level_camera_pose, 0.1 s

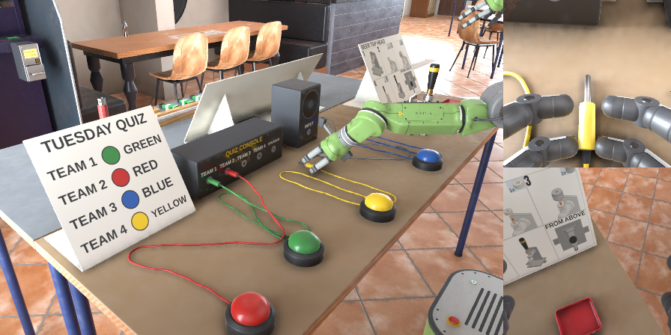R 892 190 1701, -29 71 65, 91 0 41, 126, tips 18 -74 147, 18 74 147, -18 74 147, -18 -74 147. L 180 531 1099, -53 73 43, 64 0 77, 19, tips 18 18 130, 18 -18 130, -18 -14 132, -18 14 132. Base. Camera 546, 0 44 90, 100 0 0
R723547675471571565591500541126t500500500i500500500m500500500r500500500 L545633525447573543564500577019t500500500i500500500m500500500r500500500 B500500500

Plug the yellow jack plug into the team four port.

L545633525447573543564500577020m500511495r500489495
